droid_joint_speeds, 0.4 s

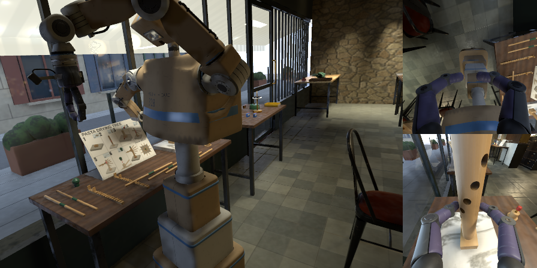R joints -6 74 -128 62 -29 11 -1, -408 -688 202, -94 -13 -32, -14 99 0, 38, tips 0 -28 148, 0 26 147. L joints 143 -13 -133 71 -51 65 -93, 405 49 459, 0 0 -100, 0 -100 0, 22, tips 0 20 130, 0 -19 130. Torso joints 587. Base. Camera 591 763 582, -64 -72 -28, -73 68 -8

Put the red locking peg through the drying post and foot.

[0.00, 0.00, 0.00, 0.00, 0.00, 0.00, 0.00, 0.00, 0.000, -0.068, -0.009, 0.000, 0.087, -0.009, 0.00, 0.00, 0.00, 0.00, 0.00, 0.00, 0.00, 0.83, 0.000, 0.000, 0.000, 0.000, 0.000, 0.000, 0.000, 0.000, 0.000, 0.000]
